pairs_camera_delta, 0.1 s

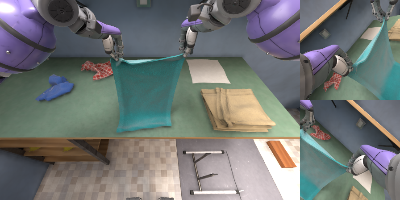R 120 -165 417, -2 56 83, -22 -81 55, 0, tips 14 41 124, 20 55 126, 4 55 125, -13 49 122. L -120 -154 434, 3 57 82, -43 75 -50, 0, tips 16 -45 121, 21 -58 126, 5 -58 125, -12 -51 121. Base. Head 0 52. Camera 580, 0 -61 -79

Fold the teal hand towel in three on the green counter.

R: position x=+0 y=-4 z=+22 rotation rx=-0.4 ry=+0.0 rz=+0.0 thumb thumb_x=+3 thumb_y=+16 thumb_z=-6 index index_x=-1 index_y=-11 index_z=-4 middle middle_x=+1 middle_y=-4 middle_z=-2 ring ring_x=+0 ring_y=+0 ring_z=+0 | L: position x=+0 y=-4 z=+22 rotation rx=-0.4 ry=-0.3 rz=+0.2 thumb thumb_x=+4 thumb_y=-30 thumb_z=-18 index index_x=-1 index_y=+27 index_z=-13 middle middle_x=+0 middle_y=+13 middle_z=-6 ring ring_x=+0 ring_y=+0 ring_z=+0 | base forward=+0 left=+0 turn_left=+0.0 | head pan=+0.2 tilt=-0.2
